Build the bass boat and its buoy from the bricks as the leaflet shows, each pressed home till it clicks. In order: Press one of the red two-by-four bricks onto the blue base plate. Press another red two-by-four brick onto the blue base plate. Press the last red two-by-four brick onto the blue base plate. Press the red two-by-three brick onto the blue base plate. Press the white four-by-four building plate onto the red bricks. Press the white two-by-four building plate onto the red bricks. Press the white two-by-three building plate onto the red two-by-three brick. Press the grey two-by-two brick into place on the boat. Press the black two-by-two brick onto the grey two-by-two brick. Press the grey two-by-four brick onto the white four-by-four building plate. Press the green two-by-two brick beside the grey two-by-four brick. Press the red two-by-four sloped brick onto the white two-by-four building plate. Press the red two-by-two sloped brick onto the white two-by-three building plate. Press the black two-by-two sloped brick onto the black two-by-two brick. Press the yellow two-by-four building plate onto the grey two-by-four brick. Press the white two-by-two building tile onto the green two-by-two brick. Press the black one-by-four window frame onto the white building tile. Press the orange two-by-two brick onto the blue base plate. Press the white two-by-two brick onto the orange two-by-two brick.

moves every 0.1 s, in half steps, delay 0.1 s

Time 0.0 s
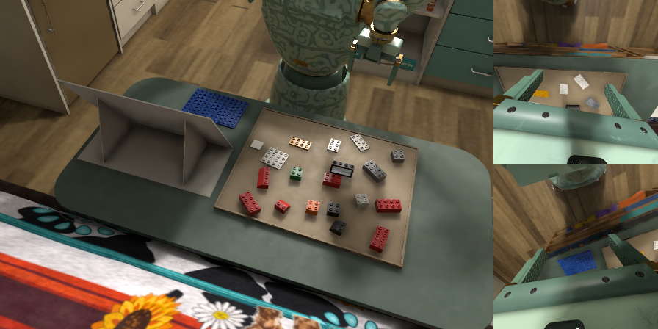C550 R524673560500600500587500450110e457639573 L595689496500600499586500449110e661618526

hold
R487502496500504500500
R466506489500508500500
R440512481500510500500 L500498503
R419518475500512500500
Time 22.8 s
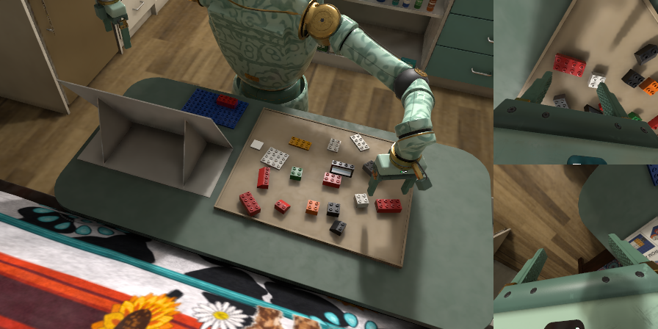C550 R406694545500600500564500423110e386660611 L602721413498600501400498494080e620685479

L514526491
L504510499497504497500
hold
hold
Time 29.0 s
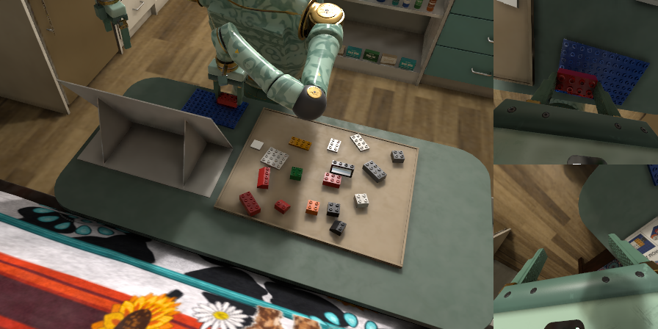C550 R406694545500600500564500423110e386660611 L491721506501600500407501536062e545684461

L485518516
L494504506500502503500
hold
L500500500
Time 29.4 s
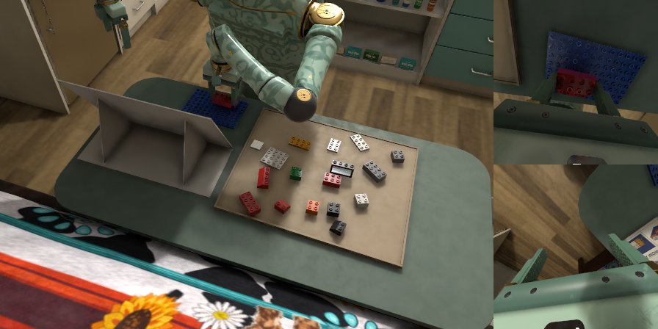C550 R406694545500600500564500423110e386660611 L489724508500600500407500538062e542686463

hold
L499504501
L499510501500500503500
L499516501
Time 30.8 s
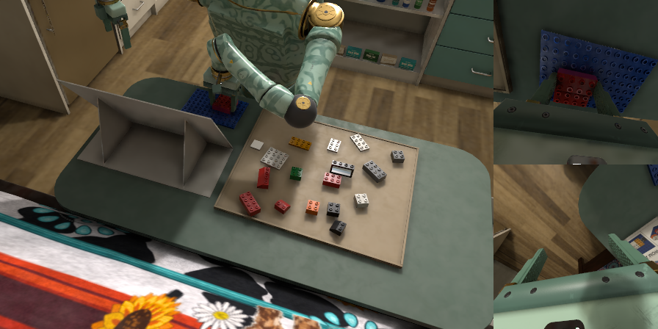C550 R406694545500600500564500423110e386660611 L489731508499600500407499537062e544693464

hold
L501498499
L501504499
L501506499
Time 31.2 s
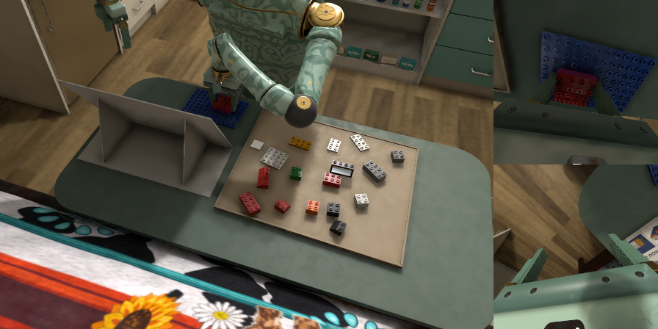C550 R406694545500600500564500423110e386660611 L489731508499600500407499537062e544693464

L501504501
hold
hold
L501498501
L501494501
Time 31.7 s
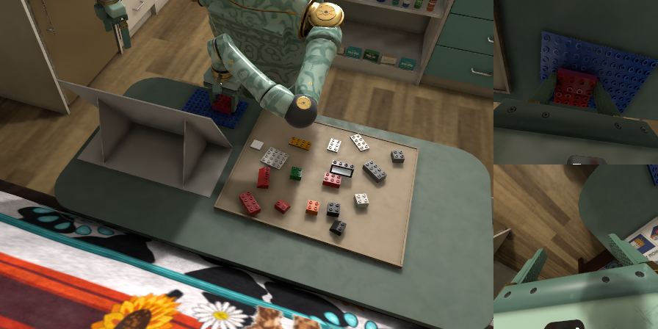C550 R406694545500600500564500423110e386660611 L489731508499600500407499537062e544693464

hold
hold
L501504501
L501508501
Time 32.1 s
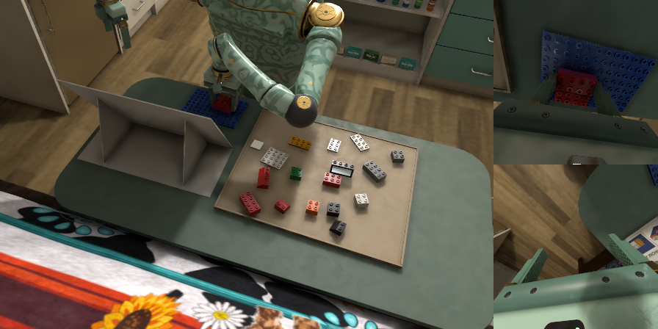C550 R406694545500600500564500423110e386660611 L489731508499600500407499537062e544693464

hold
hold
L501508501e499514504
L501516501500500497500e500520506
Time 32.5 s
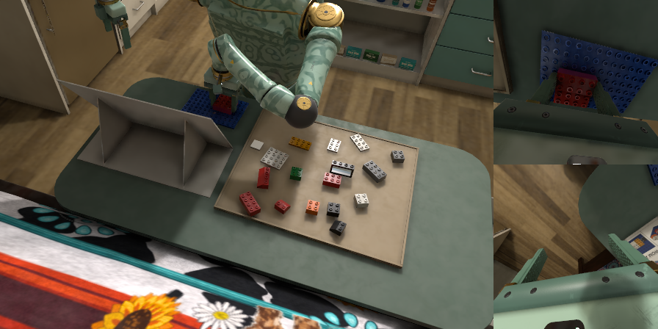C550 R406694546500600500564500423110e386660611 L489732508499600500407499537062e544694464

L500522500
L501524501
L501520501500500500500
hold
L501510501
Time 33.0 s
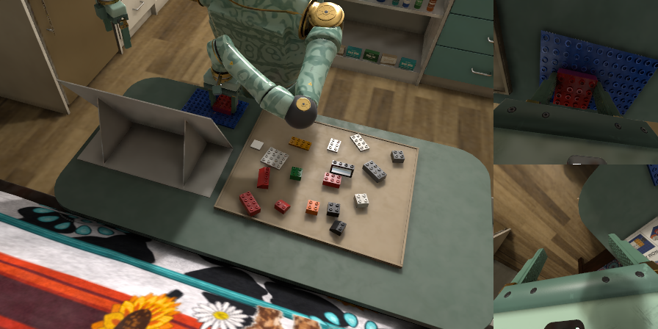C550 R406694546500600500564500423110e386660611 L489732508500600500407500537062e544695464

L501502501
L501500501
hold
hold
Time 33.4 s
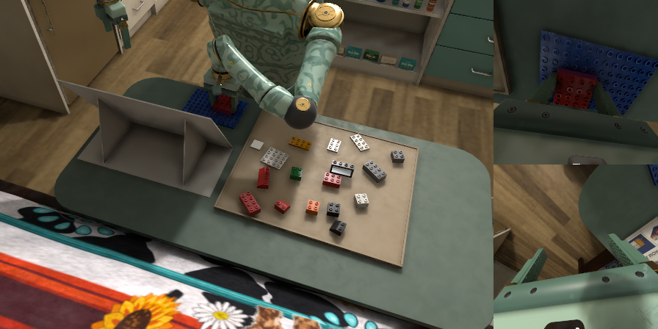C550 R406694545500600500564500423110e386660611 L489732508500600500407500538062e544695464

hold
L500500500500500500512
hold
hold
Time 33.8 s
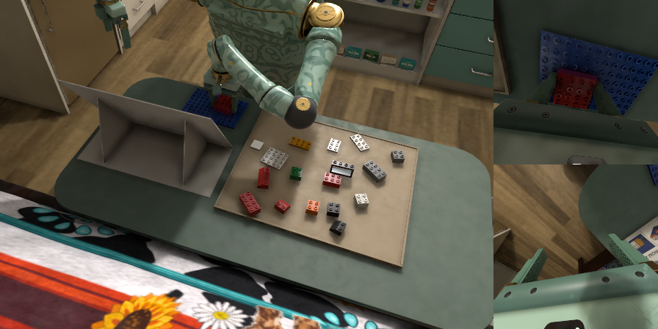C550 R406694545500600500564500423110e386660611 L489732508500600500407500538074e544695464

hold
L501494501
L504474499500496500500
L510452493500492500506
L521450484500482500500
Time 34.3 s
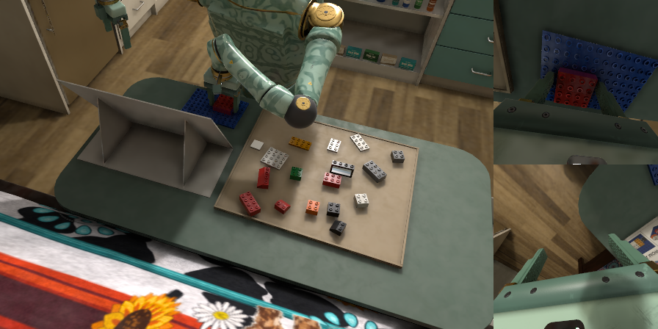C550 R406694545500600500564500423110e386660611 L489729508500600500407500536074e544689463

L532462475500468500500
L539476465500462500500e552470484
L542484462500462500500e562480485
L543488461500462500500e563484489
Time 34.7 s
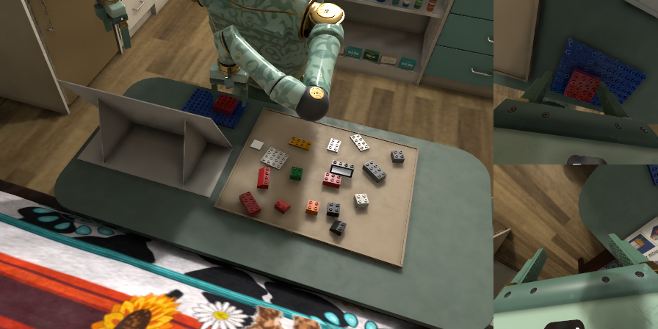C550 R406694545500600500564500423110e386660611 L496721501499600500401499513080e555682459

L542492460499462499500
L539496457500462497500
L537498455501462499500
L536498454500462500500
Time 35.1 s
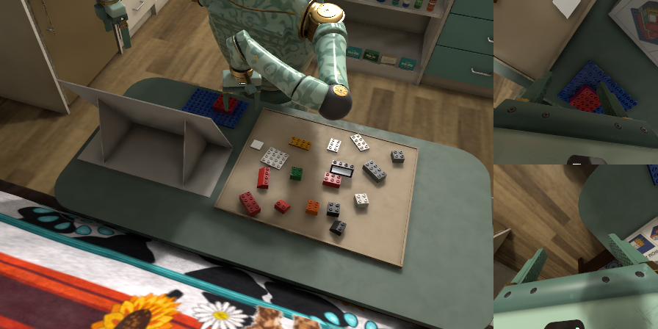C550 R406694545500600500564500423110e386660611 L505720492500600500401500485080e569679458

L535498453500462500500
L532500450500462500500
L530500449499462499500
L527500449499464499500
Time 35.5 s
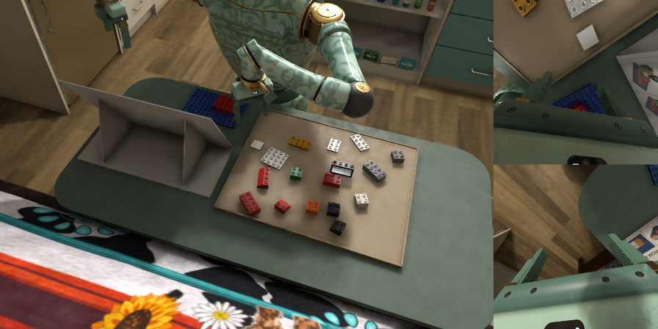C550 R406694545500600500564500423110e386660611 L513720481499600501410500457080e582677459

L523498447500462500500
L522498446500462500500e533502509
L520498444497462500500
L515500445497462500500
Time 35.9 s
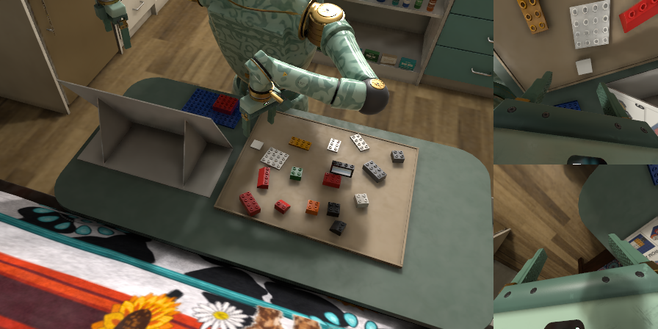C550 R406694545500600500564500423110e386660611 L518720469500600501426500433080e589677461

L510500443500462500500
L509500442500462500500
L506498442499462499500
L503498442497464500500
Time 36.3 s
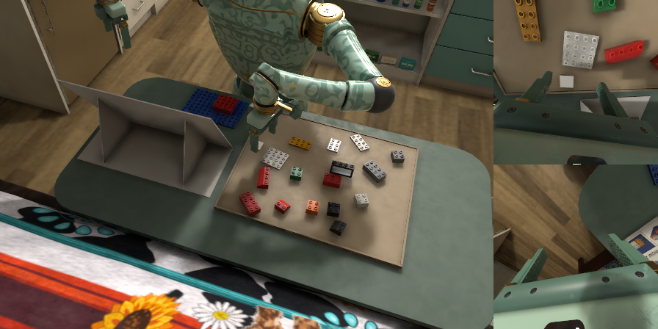C550 R406694545500600500564500423110e386660611 L520720457500600501448500415080e591676461

L500498442499464501500
L498498442499462501500
L493498444497462500500
L489498442499462499500
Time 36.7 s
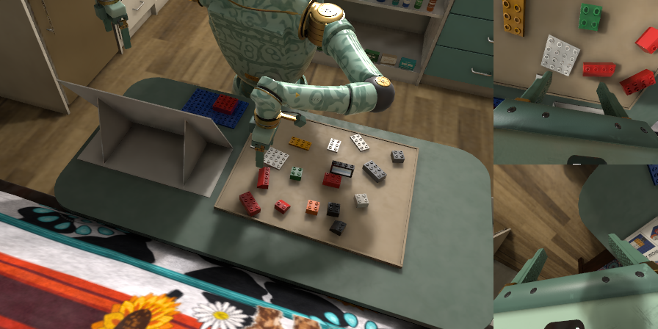C550 R406694545500600500564500423110e386660611 L520720444500600500474500403080e589675461

L489498442500462500500
L486500442499462501500
L485500444497462500500
L482500444497462500500
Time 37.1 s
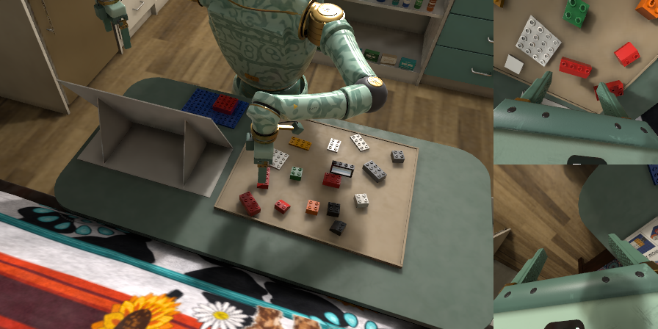C550 R406694545500600500564500423110e386660611 L517720431500600501503501400080e582674459

L479500444497462500500
L478502445497462500500
L478506448497464500500
L479514455497468500500
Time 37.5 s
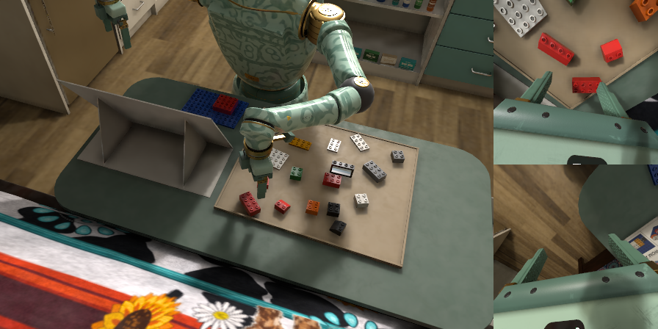C550 R406694545500600500564500423110e386660611 L513721419500600501531500405080e572673458

L481518465497474503500
L490512482497484503500
L497504494
hold
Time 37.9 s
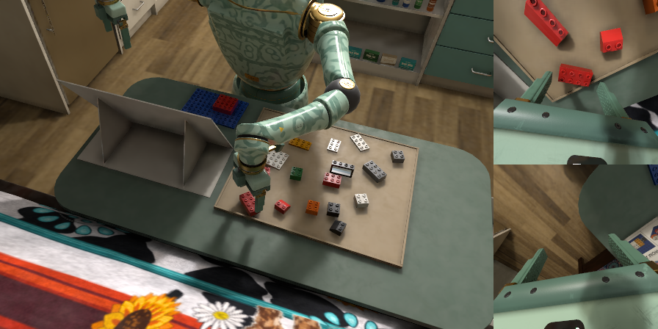C550 R406694545500600500564500423110e386660611 L510724413500600500546500411080e567675457

hold
L499510501
L500522503500500500500
L500528503
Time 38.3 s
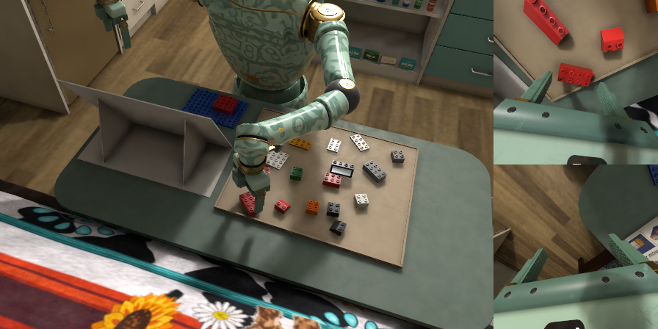C550 R406694545500600500564500423110e386660611 L510726413500600500546500411080e567676458

L499528501500498500500
L500522500
L501514501
L501506501
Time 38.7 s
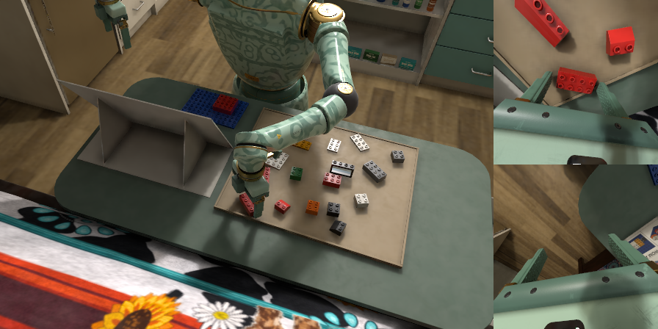C550 R406694545500600500564500423110e386660611 L510732413500600500547500412080e567679458

hold
hold
L501498501500500500460
L501498501500500500460
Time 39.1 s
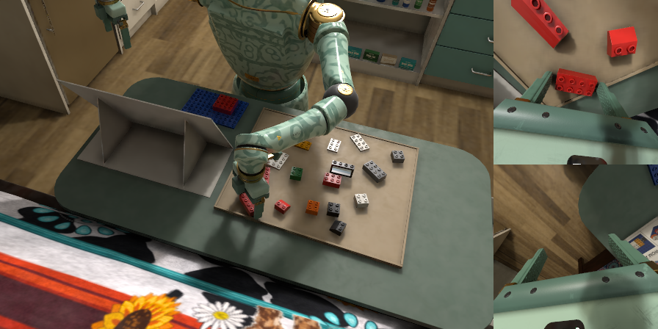C550 R406694545500600500564500423110e386660611 L510732413500600500547500412078e567679458

L500498500500500500460
L500498500500500500490
L501498501500500500490
L501498501500500500490
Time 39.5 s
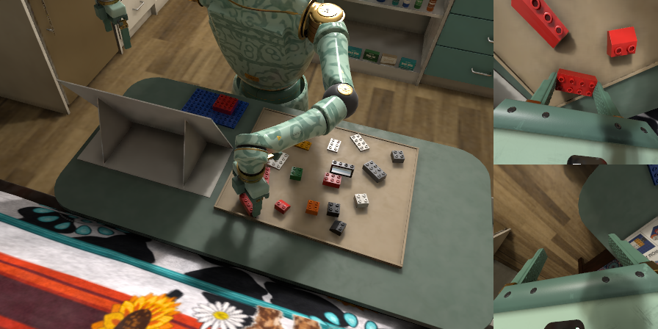C550 R406694545500600500564500423110e386660611 L510732413500600500547500412062e567679458

hold
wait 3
L503472508500506500500
L509448520500510500500
L521440545500514500500
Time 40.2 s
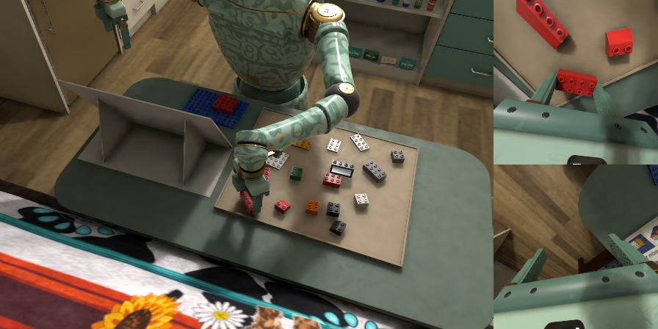C550 R406694545500600500564500423110e386660611 L511727415500600499544500410062e570676458

L532448573500518500500
L538466593503520500500
L537482603504520499500
L532494608504520499500
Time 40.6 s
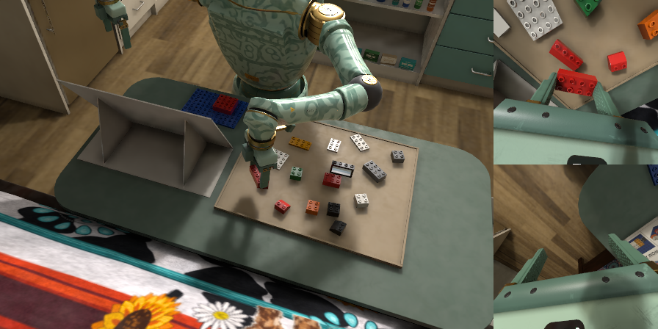C550 R406694545500600500564500423110e386660611 L518719433499600498530499405062e585672460

L525498613504522499500
L516500613504522499500
L508500613503520500500
L496500613503520500500
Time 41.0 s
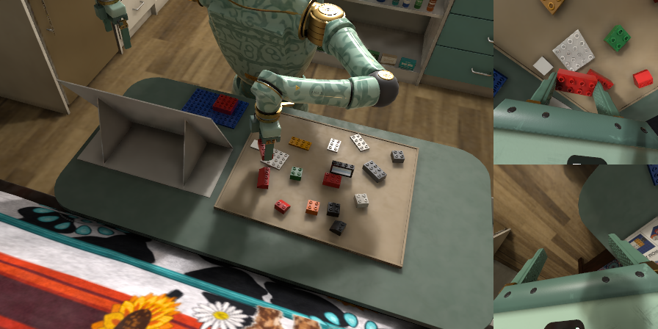C550 R406694545500600500564500423110e386660611 L521718456499600499515499401062e593671462

L488500611501520499500
L475500607501520499500
L465500605503520500500
L455500601503520500500
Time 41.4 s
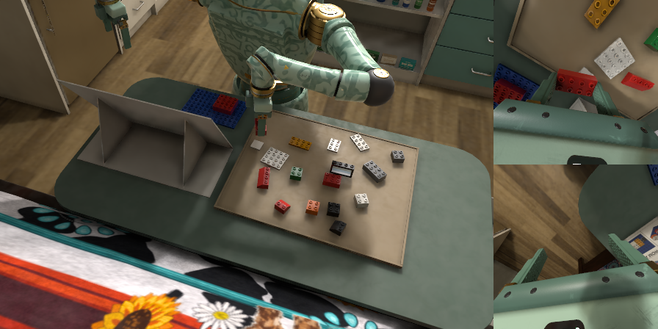C550 R406694545500600500564500423110e386660611 L516718479500600499500499400062e585669460

L447498596503522500500
L438500590501522499500e387494491
L431500586500520500500e378498499
L422500581501520501500
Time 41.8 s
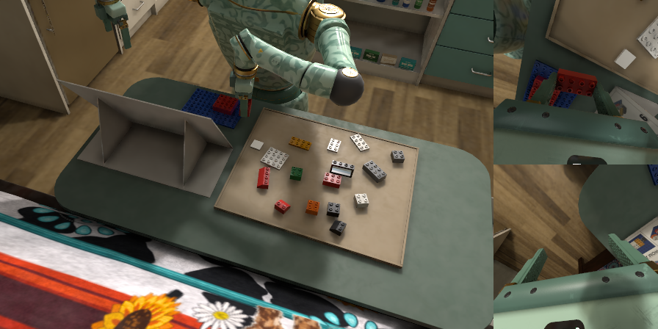C550 R406694545500600500564500423110e386660611 L502719498501600499484499401062e561667458

L418502574501520501500
L415508568501520501500
L419514561500520503500
L439522544500518503500e431530525
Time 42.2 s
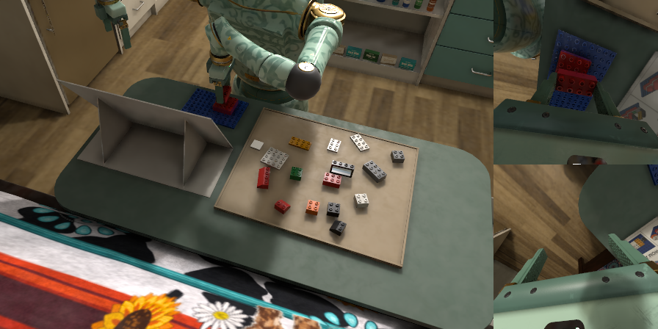C550 R406694545500600500564500423110e386660611 L485720513501600499470499405062e537667464

L462526528501516501500e458538518
L480518514
hold
hold
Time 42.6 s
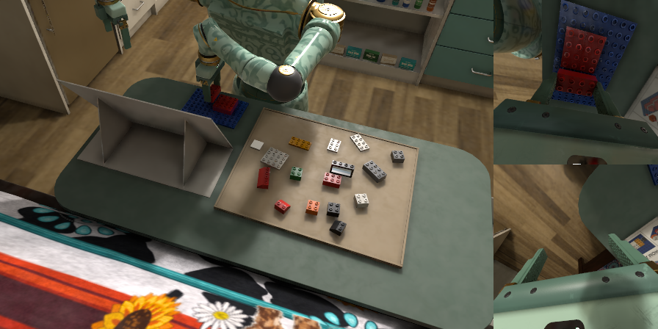C550 R406694545500600500564500423110e386660611 L479724516500600500463500407062e531672466

hold
L499504501
L497510503500502503500
L497516503
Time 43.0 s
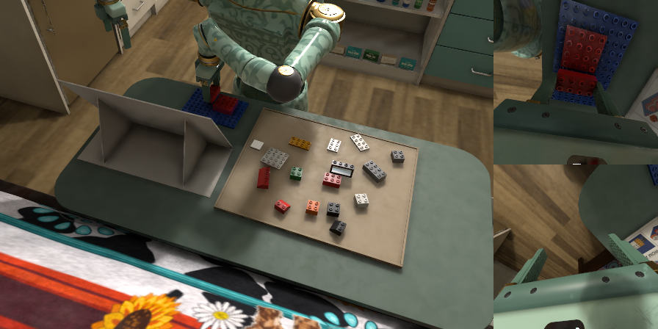C550 R406694545500600500564500423110e386660611 L479725517499600500463500407062e531673466

L499520501
L501522501
L503518500
L503514500
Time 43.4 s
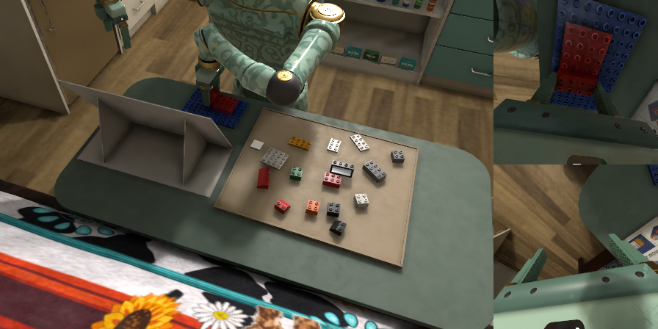C550 R406694545500600500564500423110e386660611 L479730517499600500462499407062e531676466

L501512501
L501508501
hold
hold
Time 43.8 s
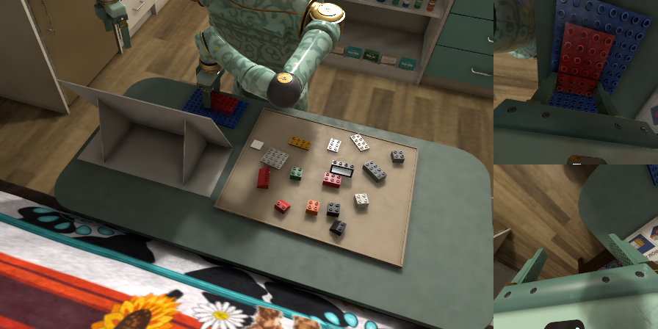C550 R406694545500600500564500423110e386660611 L479731517499600500462499407062e531678466

L501500499500498500500
hold
L501500499
L500502500
hold
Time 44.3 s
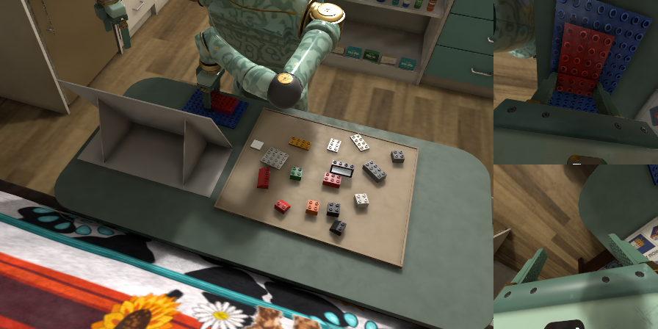C550 R406694545500600500564500423110e386660611 L479731516499600500463499407062e532678466

L500502500
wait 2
L500510500
L501516501499500499500
L501522501
L501524501
L501522501
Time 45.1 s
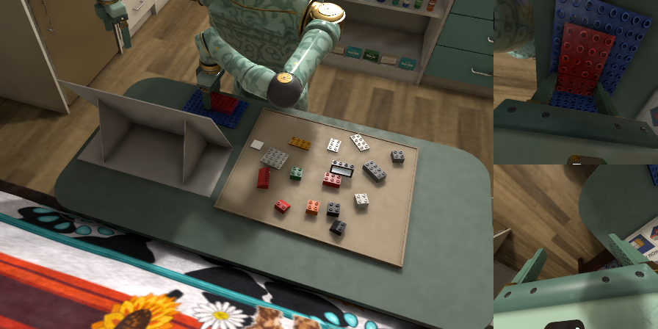C550 R406694546500600500564500423110e386660611 L479732516499600499463499407062e531678466

L501520501
L501510501
L501502501
L501500501
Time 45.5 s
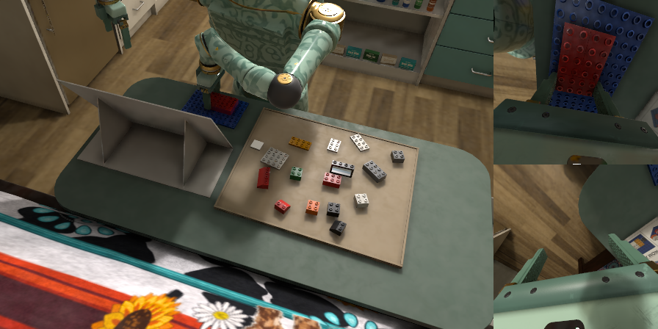C550 R406694545500600500564500423110e386660611 L479732516499600500463499407062e531678466

hold
hold
hold
L500500500500500500512
hold
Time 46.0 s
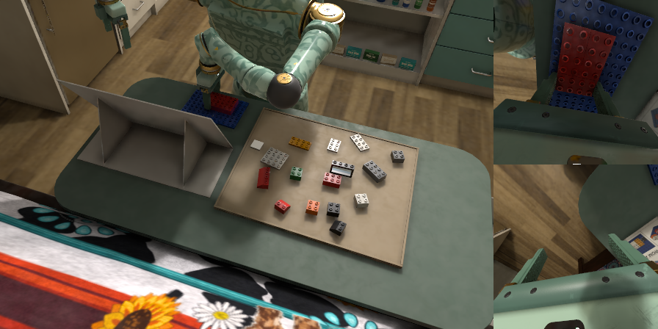C550 R406694545500600500564500423110e386660611 L479732516499600500463499407064e531678466

hold
hold
L503494500
L506472497e503484497
L513450490500498500461e511464494
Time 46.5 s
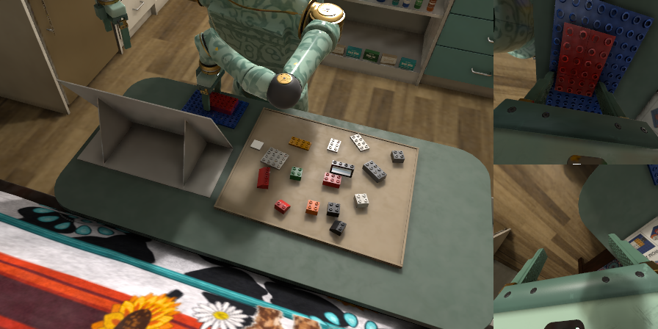C550 R406694545500600500564500423110e386660611 L479731516499600500463499407074e532676466

L535446470e541458481
L557450447e577464469
L572466434501498499500e598482467
L578482431e610496473
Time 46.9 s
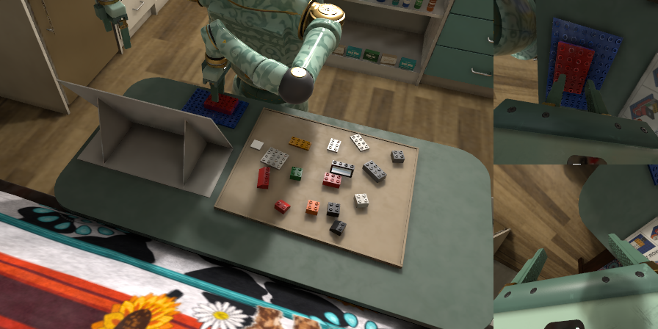C550 R406694545500600500564500423110e386660611 L488720508498600500464499407035e547669460

L579492429e613504481
L582494426499498499500e619508489
L581496428
L581496428500498497500
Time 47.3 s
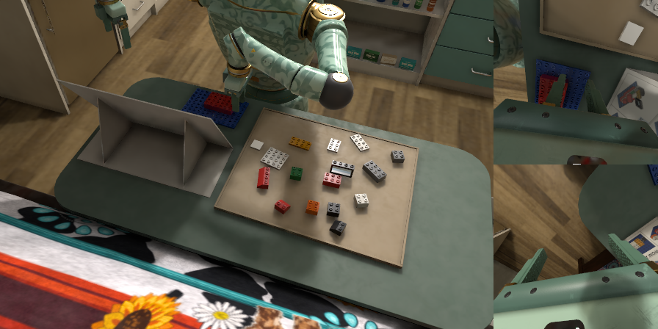C550 R406694545500600500564500423110e386660611 L505718492498600499465499406035e572671458

L581496428501498499500
L579496426501498499500
L579498426
L581496425499498499500
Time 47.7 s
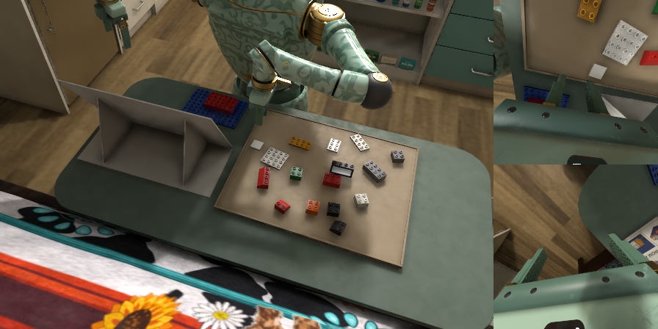C550 R406694545500600500564500423110e386660611 L523717476499600500467500406035e596673463

L582496426499496499500
L579496426
L581498425
L581498425499498499500
